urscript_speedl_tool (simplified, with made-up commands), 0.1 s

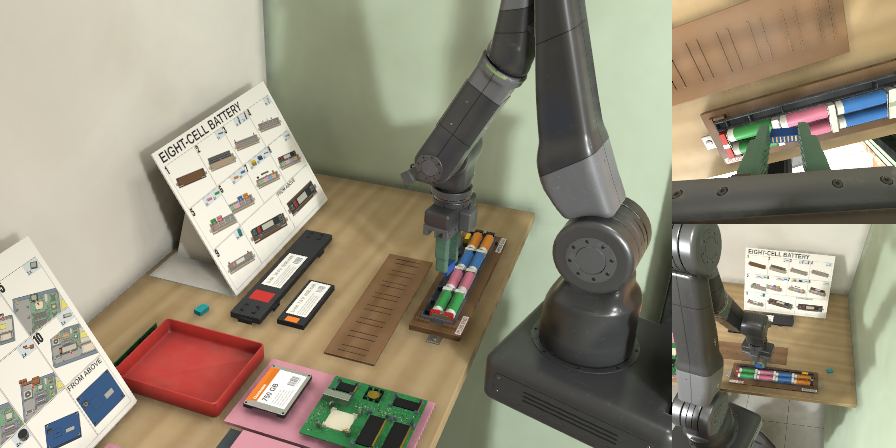R 194 760 1231, 0 100 1, 56 -1 83, 29. Base. Camera 842, 0 49 87, 100 1 0

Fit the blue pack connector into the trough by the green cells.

speedl(in_tool([0.016, -0.184, 0.046, 0.02, 0.02, -0.55]), a=5)
rq_move(208)
set_base([0.000, 0.000, 0.00])
